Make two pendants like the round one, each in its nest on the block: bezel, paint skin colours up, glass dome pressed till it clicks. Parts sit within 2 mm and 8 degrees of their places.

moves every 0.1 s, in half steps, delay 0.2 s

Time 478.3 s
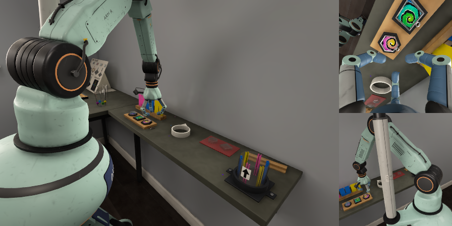C521 R484585465500600500569500573046t500469632i527515632m473515633e470453415

R610490426
R610496429499498498500
R608500430
R605506429
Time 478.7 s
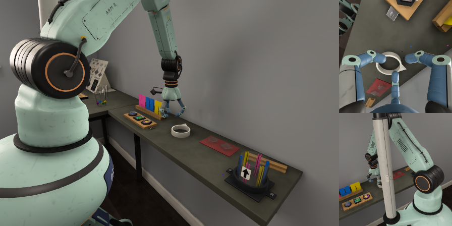C521 R508582450500600500568500573046t500469632i527515632m473515633e481451405

R607514428
R608522430
R605530429
R590532439
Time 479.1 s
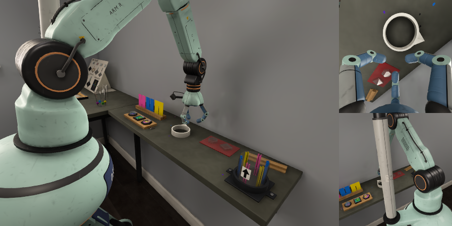C521 R531585435500600501568500574046t500469632i527515632m473515633e493455397

R572534451
R543532471
R522526486499500498500
R509518495
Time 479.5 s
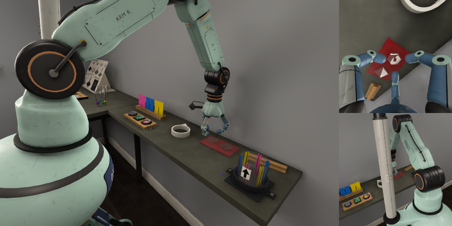C521 R547592425499600500568500573046t500469632i527515632m473515633e501461393

hold
R498502501
R498502501
hold
